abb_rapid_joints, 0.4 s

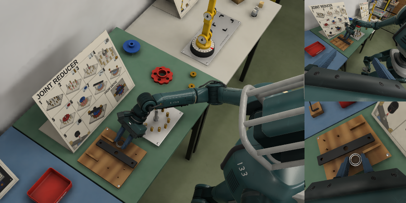R joints 34 33 -37 93 -120 65 -24, 542 -129 25, 36 52 -78, 82 -58 -1, 34. L joints 23 61 12 114 -57 93 -42, 368 266 321, 13 -85 -51, -99 -13 -3, 110. Torso joints 381. Base. Camera 303 569 1363, 10 -57 -82, -97 -24 4
T_ROB_R: MoveAbsJ [33.6,32.8,-37.4,92.6,-119.7,65.5,-23.5], vmax, fine, tool0;
T_ROB_R: g_MoveTo 34.4;
T_ROB_L: MoveAbsJ [22.9,60.5,12.2,113.5,-56.9,92.9,-41.9], vmax, fine, tool0;
T_ROB_L: g_MoveTo 110.0;
Set_torso [380.6];
Set_base [0.0,0.0,0.0];

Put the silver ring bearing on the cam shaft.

T_ROB_R: MoveAbsJ [34.6,33.8,-36.7,95.6,-120.2,67.7,-19.7], vmax, fine, tool0;
T_ROB_R: g_MoveTo 0.0;
T_ROB_L: MoveAbsJ [22.8,60.5,12.3,113.6,-56.8,92.9,-41.9], vmax, fine, tool0;
Set_base [-0.1,0.1,0.0];
